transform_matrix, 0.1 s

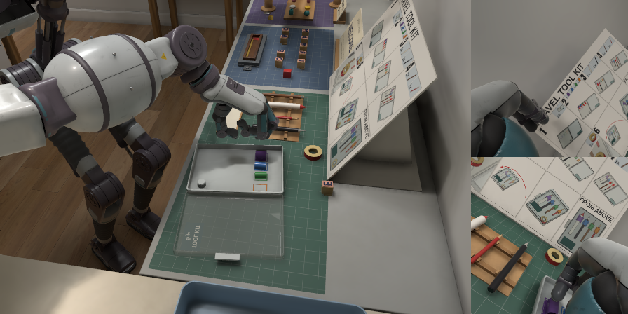R 614 13 43, 2 2 -100, 87 49 3, 18, tips 24 31 133, 25 86 135, 9 54 93. L 569 408 368, 0 0 -100, -100 0 0, 119, tips 21 14 152, 30 -130 154, 6 -130 154. Camera 1068 -568 643, -48 57 -66, 78 62 -3
right matrix: -0.489 0.872 0.020 0.614 0.872 0.489 0.017 0.013 0.005 0.025 -1.000 0.043; gripper: 0.018; thumb: 0.024 0.031 0.133; index: 0.025 0.086 0.135; middle: 0.009 0.054 0.093
left matrix: 0.001 -1.000 -0.001 0.569 -1.000 -0.001 0.000 0.408 0.000 0.001 -1.000 0.368; gripper: 0.119; thumb: 0.021 0.014 0.152; index: 0.030 -0.130 0.154; middle: 0.006 -0.130 0.154

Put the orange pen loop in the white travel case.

right matrix: -0.471 0.882 0.023 0.578 0.882 0.471 0.020 0.049 0.007 0.029 -1.000 0.043; gripper: 0.019; middle: 0.009 0.054 0.092
left matrix: 0.000 -1.000 0.000 0.570 -1.000 0.000 -0.001 0.407 0.001 0.000 -1.000 0.368
